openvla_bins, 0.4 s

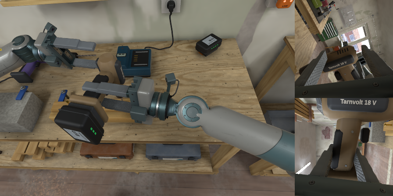R -146 -11 459, -96 -16 21, 6 64 76, 46. L -149 -124 522, 97 15 -21, -14 -36 -92, 86. Camera 635, -8 -55 -83

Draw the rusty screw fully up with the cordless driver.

130 133 134 129 129 131 72 128 186 116 93 121 138 171
